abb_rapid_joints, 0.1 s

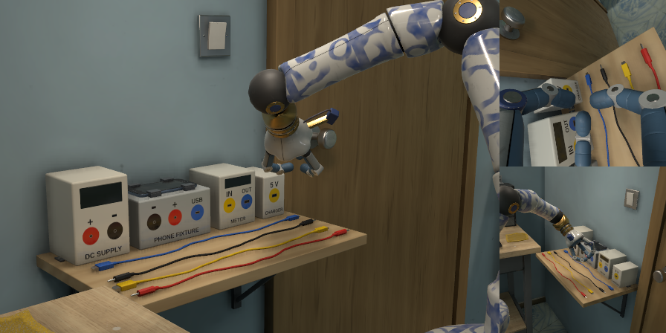R joints 29 27 56 102 -76 78 -66, 578 -67 143, 36 -68 -64, -31 56 -77, 19, tips 0 -18 133, 15 9 132, -15 9 132. Torso joints 416. Base. Camera -285 869 398, 72 -67 -20, -68 -73 0
MoveAbsJ [29.1,27.4,55.5,101.7,-76.2,78.4,-66.5], vmax, fine, tool0;
g_MoveTo 18.7;
Set_thumb [0.0,-17.7,132.8];
Set_index [14.6,9.0,132.2];
Set_middle [-14.6,9.0,132.2];
Set_torso [415.6];
Set_base [0.0,0.0,0.0];

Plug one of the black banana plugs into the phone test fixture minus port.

MoveAbsJ [29.4,27.0,56.0,101.2,-75.7,78.6,-67.3], vmax, fine, tool0;
g_MoveTo 18.9;
Set_thumb [0.0,-17.7,132.9];
Set_index [14.8,9.2,132.4];
Set_middle [-14.8,9.2,132.4];
Set_torso [390.6];
